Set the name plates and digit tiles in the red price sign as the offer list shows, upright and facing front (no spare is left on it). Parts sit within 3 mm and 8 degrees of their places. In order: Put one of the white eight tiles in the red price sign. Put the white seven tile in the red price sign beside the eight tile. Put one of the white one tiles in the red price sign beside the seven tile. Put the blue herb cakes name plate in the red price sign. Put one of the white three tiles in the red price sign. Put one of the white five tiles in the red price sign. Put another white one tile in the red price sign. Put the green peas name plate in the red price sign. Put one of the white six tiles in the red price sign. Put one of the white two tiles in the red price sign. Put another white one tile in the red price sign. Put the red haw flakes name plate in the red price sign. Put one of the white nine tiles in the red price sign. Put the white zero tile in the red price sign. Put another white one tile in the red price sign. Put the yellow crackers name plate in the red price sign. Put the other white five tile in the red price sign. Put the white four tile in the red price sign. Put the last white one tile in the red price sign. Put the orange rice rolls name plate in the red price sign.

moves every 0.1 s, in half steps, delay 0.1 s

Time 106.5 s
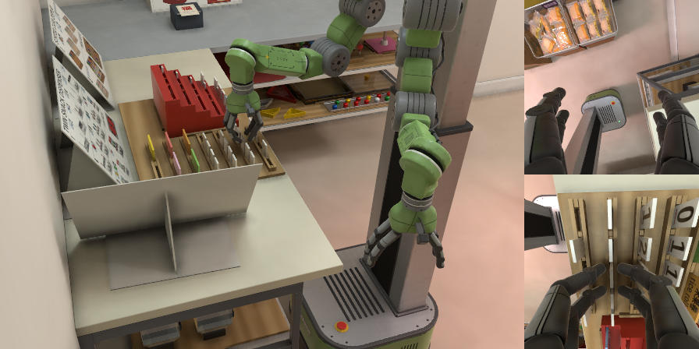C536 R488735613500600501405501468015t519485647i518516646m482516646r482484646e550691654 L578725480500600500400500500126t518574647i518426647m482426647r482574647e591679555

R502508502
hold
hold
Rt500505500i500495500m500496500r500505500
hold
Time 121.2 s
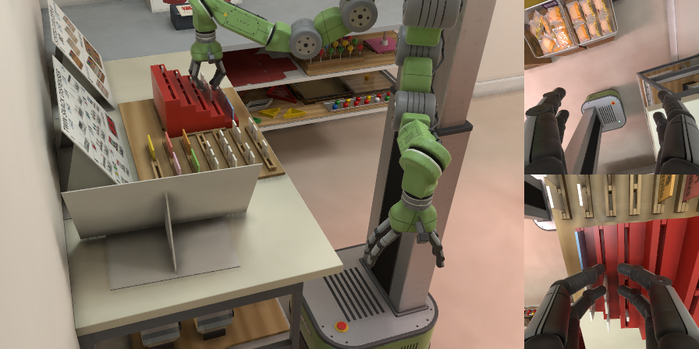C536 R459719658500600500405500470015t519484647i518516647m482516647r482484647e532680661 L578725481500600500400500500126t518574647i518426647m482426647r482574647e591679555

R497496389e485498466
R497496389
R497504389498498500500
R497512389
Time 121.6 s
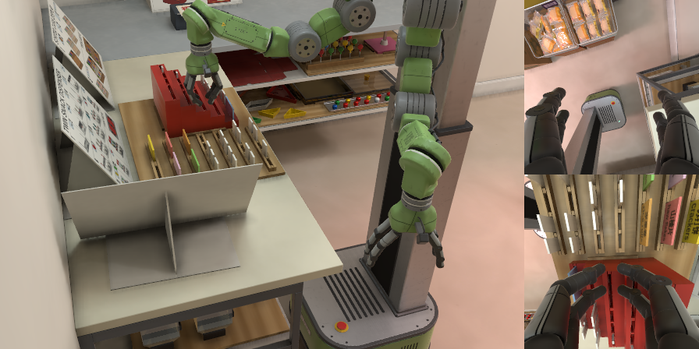C536 R458718635500600501405500470015t519484647i518516647m482516647r482484647e530678654 L578725481500600500400500500126t518574647i518426647m482426647r482574647e591679555

R497520391
R495524391
R495526391498498502500
R497526393
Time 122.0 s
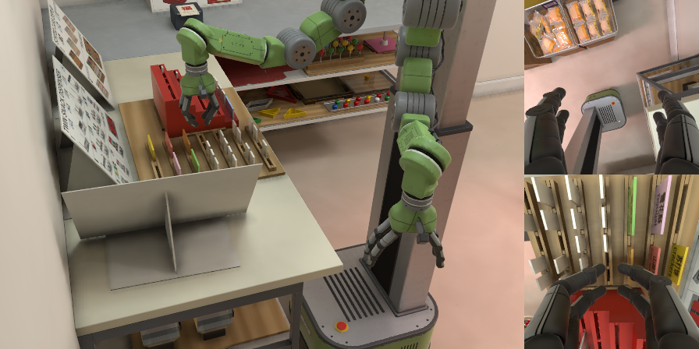C536 R456723612501600501405501469015t519484647i518516647m482516647r482484647e524680644 L578725481500600500400500500126t518574647i518426647m482426647r482574647e591679555

R498526395
R497530409
R497534431
R498538458
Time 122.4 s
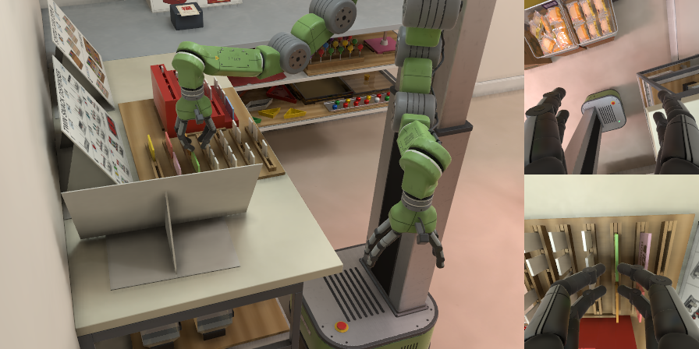C536 R456729591501600501405501468015t519484647i518516647m482516647r482484647e519679634 L578725480500600500400500500126t518574647i518426647m482426647r482574647e591679555

R500540482
R500538498
R500528504
R500514504
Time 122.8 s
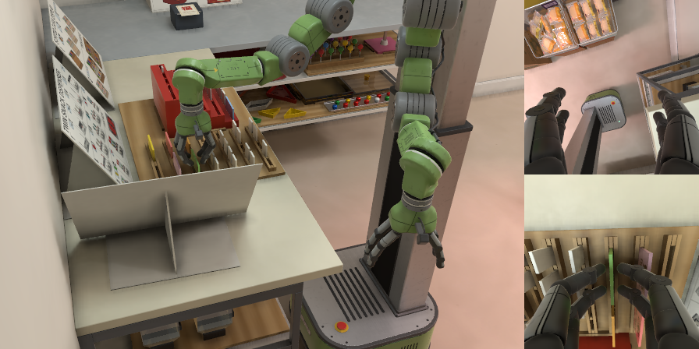C536 R455737587500600501405500468015t519484647i518516647m482516647r482484647e518679631 L578725481500600500400500500126t518574647i518426647m482426647r482574647e591679555

R502506504
hold
hold
hold
Rt500505500i500495500m500495500r500505500
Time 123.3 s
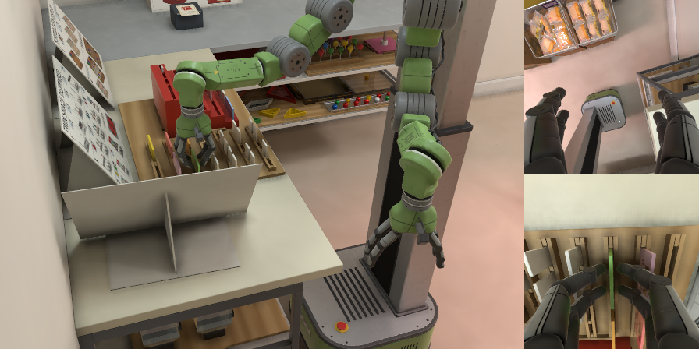C536 R455738587500600500405500468015t519484647i518516647m482516647r482484647e519680631 L578725481500600500400500500126t518574647i518426647m482426647r482574647e591679555

hold
Rt500505500i500495500m500495500r500505500
Rt500505500i500494500m500494500r500505500
Rt500505500i500495500m500495500r500505500
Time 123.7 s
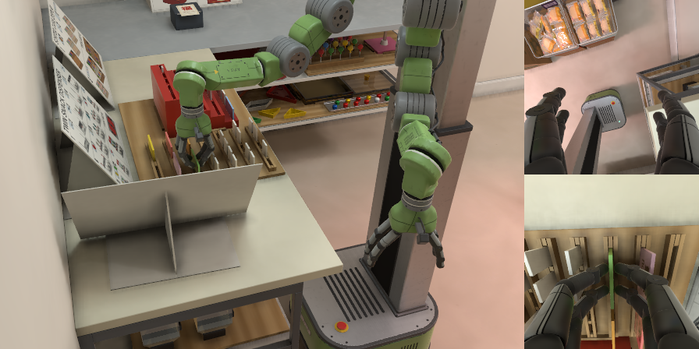C536 R455738587500600500405500468006t519490647i518511647m482511647r482489647e519680631 L578725481500600500400500500126t518574647i518426647m482426647r482574647e591679555

Rt500505500i500494500m500494500r500505500
R502494502t500501499i500498499m500498499r500501499
R502486502t500505497i500491496m500492496r500507497
R500472502t500510494i500485492m500486492r500513493
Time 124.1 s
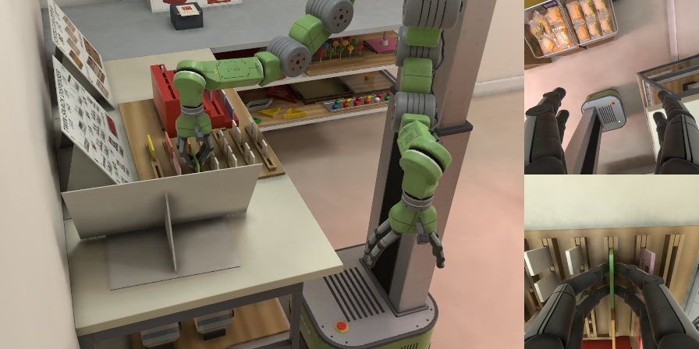C536 R455738587500600500405500468002t519491647i518509648m482509647r482491647e519680631 L578725481500600500400500500126t518574647i518426647m482426647r482574647e591679555

R500456502t500513494i500482491m500483491r500517491
R503442510m500484492r500517492
R506436525
R507440549t500511495r500516493
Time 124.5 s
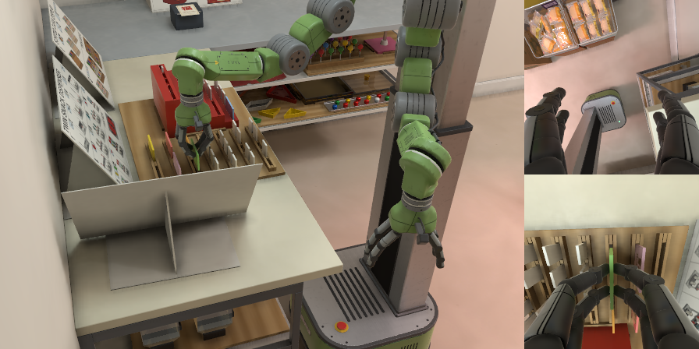C536 R455728588499600500405499468000t519492646i518508647m482508646r482492646e519678631 L578725480500600500400500500126t518574647i518426647m482426647r482574647e591679555

R511448575
R514460596
R515470608
R517478614
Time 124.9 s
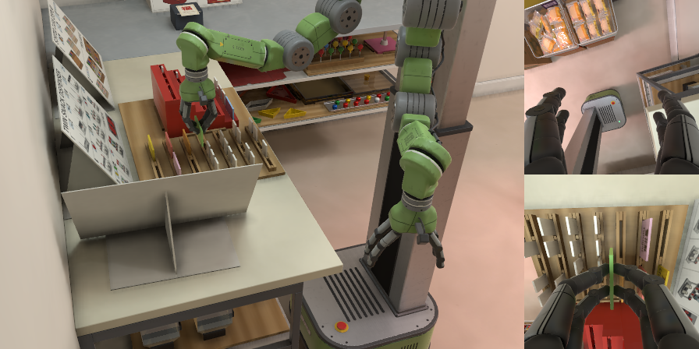C536 R458719604499600499405499468000t519492646i518508647m482508646r482492646e522679638 L578725481500600500400500500126t518574647i518426647m482426647r482574647e591679555

R517482614
R517484614
R517488614502498498500
R516498616
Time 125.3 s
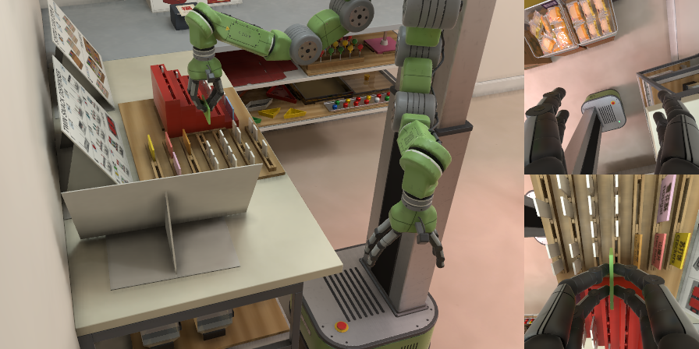C536 R461715626499600499405499468000t519492646i518508647m482508646r482492646e529679649 L578725481500600500400500500126t518574647i518426647m482426647r482574647e591679555

R517510612
R516524604
R513534590
R512536565
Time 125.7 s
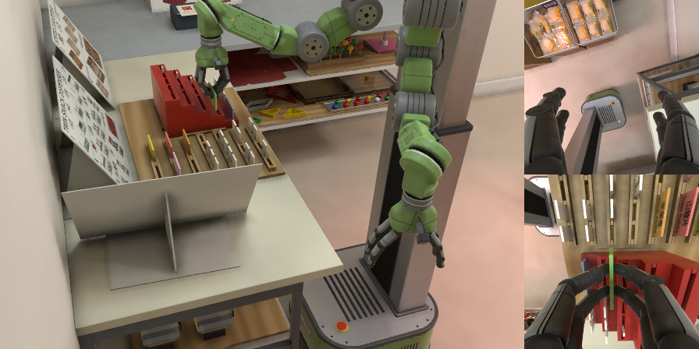C536 R464717648499600499406499467000t519492646i518508647m482508646r482492646e536680657 L579725481500600500400500500126t518574647i518426647m482426647r482574647e591679555

R506528539
R504516519
hold
hold
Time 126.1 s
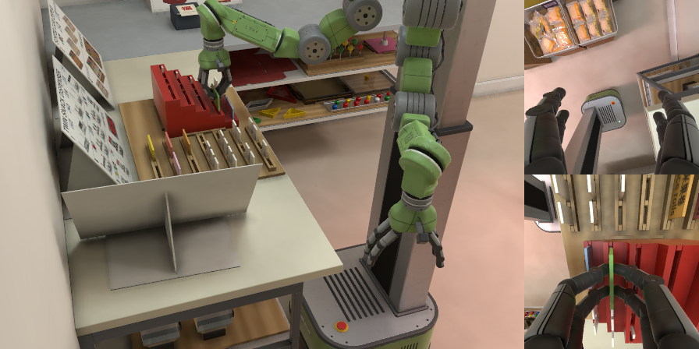C536 R465723655500600500406500467000t519492646i518508647m482508646r482492646e538683659 L578725481500600500400500500126t518574647i518426647m482426647r482574647e591679555

hold
R500506500
R500512502
R500520502
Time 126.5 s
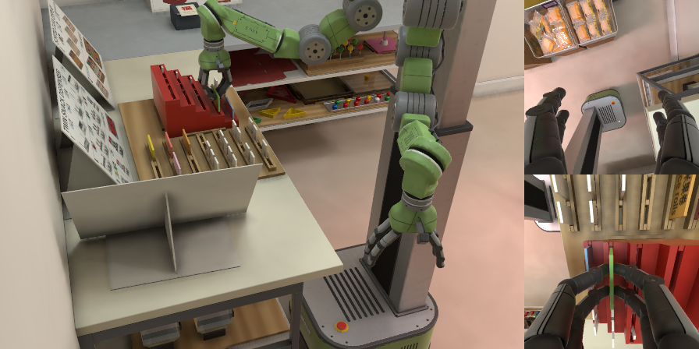C536 R465724655500600500406500467000t519492646i518508647m482508646r482492646e538684659 L579725481500600500400500500126t518574647i518426647m482426647r482574647e591679555

R502526502
R502526500
R502518500
hold
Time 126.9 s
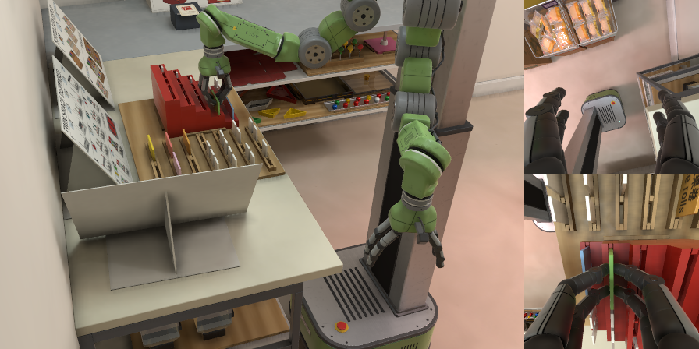C536 R465728655500600500406500467000t519492646i518508647m482508646r482492646e539686659 L578725481500600500400500500126t518574647i518426647m482426647r482574647e591679555

hold
hold
Rt500509496i500487494m500489495r500512494
Rt500503499i500495499m500496499r500504499
Rt500499500i500501500m500501500r500499500
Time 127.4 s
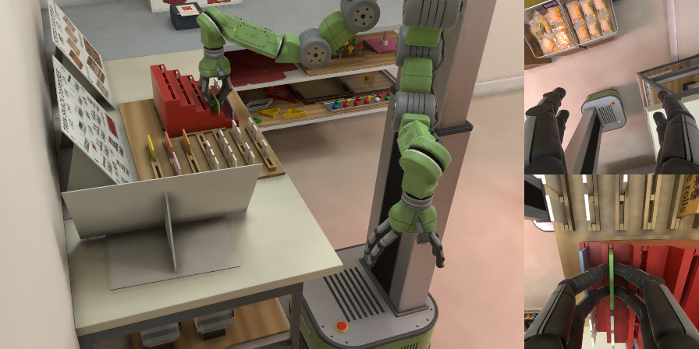C536 R465729655500600500406500467000t519492646i518508647m482508646r482492646e539687659 L578725481500600500400500500126t518574647i518426647m482426647r482574647e591679555

Rt500499500i500501500m500501500
Rt500498499i500502499m500501499r500498499
Rt500498500i500502500m500502500r500498500
Rt500494500i500506500m500506500r500494500
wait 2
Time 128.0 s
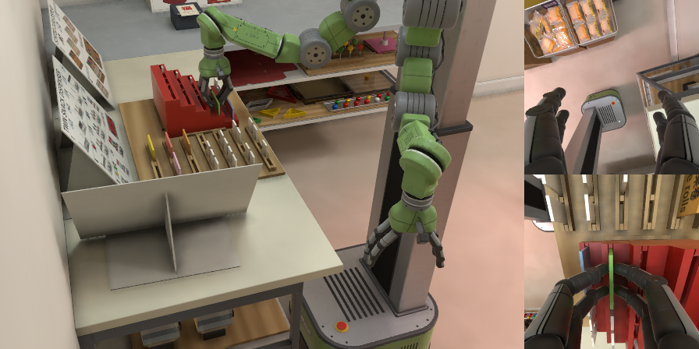C536 R465729655500600500406500467007t519488646i518512647m482511646r482488646e539687659 L578725481500600500400500500126t518574647i518426647m482426647r482574647e591679555

hold
hold
R502490502
R502480500
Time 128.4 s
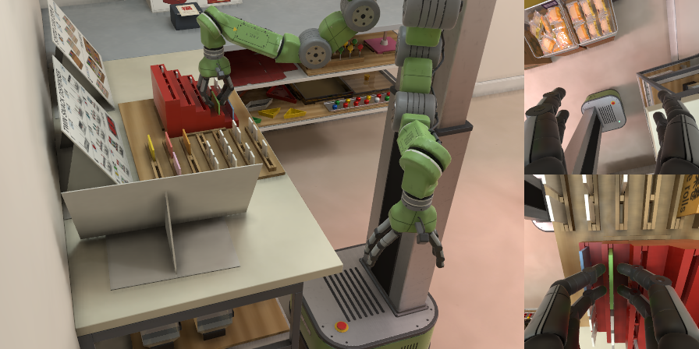C536 R465729655500600500406500467015t519484647i518516647m482516647r482484646e539687659 L578725481500600500400500500126t518574647i518426647m482426647r482574647e591679555

R504464496
R511456487
R525460468
R542474446
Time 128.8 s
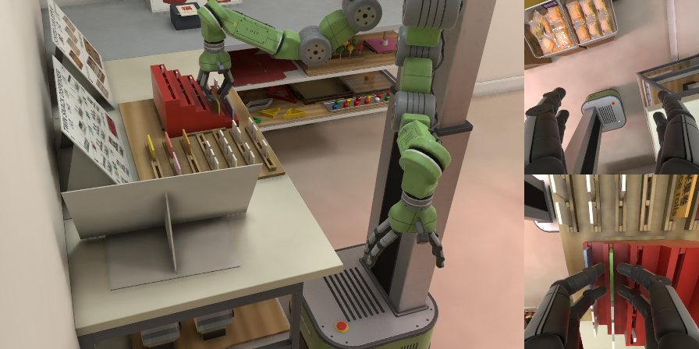C536 R466723654499600500406500467015t519484647i518516647m482516647r482484646e539684659 L578725481500600500400500500126t518574647i518426647m482426647r482574647e591679555

R553500431
R556524427
R549550437
R537564451
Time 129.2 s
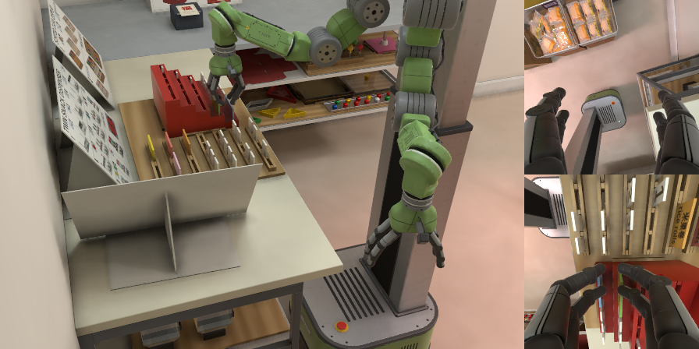C536 R475722641499600501406500467015t519484647i518516647m482516647r482484646e546685657 L579725481500600500400500500126t518574647i518426647m482426647r482574647e591679555

R523566470
R514556485
R506538497
R504524500
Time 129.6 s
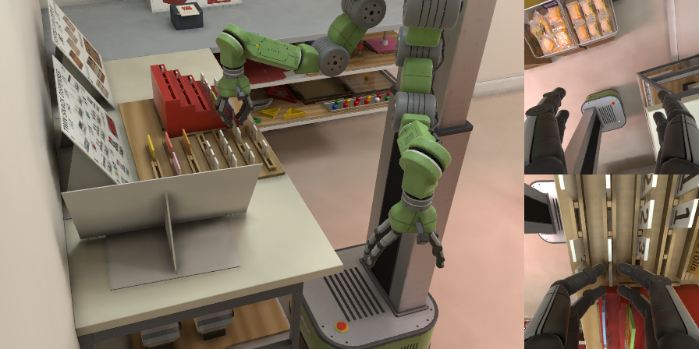C536 R480735633500600501406500467015t519484647i518516647m482516647r482484646e551692657 L578725481500600500400500500126t518574647i518426647m482426647r482574647e591679555

R502510502
Re506466501
hold
hold
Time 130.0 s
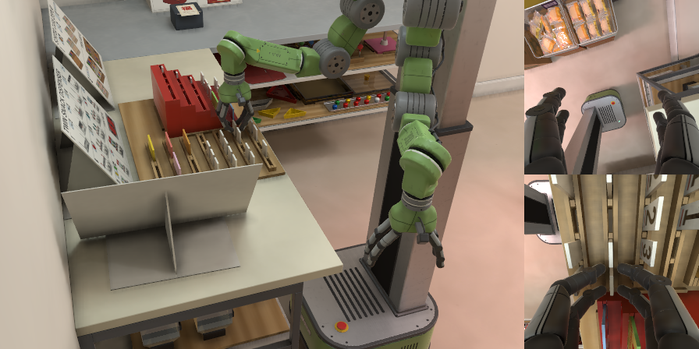C536 R481738633500600500406500467015t519484647i518516647m482516647r482484646e552693657 L578725481500600500400500500126t518574647i518426647m482426647r482574647e591679555

Rt500505500i500494500m500495500r500505500
hold
Rt500505500i500494500m500495500
Rt500505500i500494499m500495500r500505500
Rt500505500i500494500m500495500r500505500
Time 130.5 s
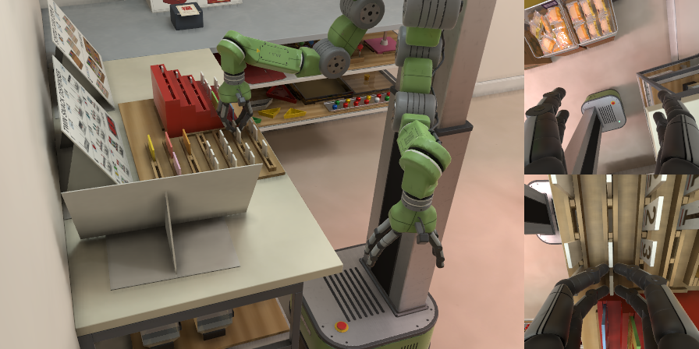C536 R481738633500600500406500467005t519490647i518510647m482511647r482489646e552693657 L578725481500600500400500500126t518574647i518426647m482426647r482574647e591679555

Rt500505500i500494500m500495500r500505500
R500494502t500501499i500499499m500498499r500502499
R502488502t500504497i500493496m500492496r500508496
R502474502t500508496i500488493m500486493r500514493
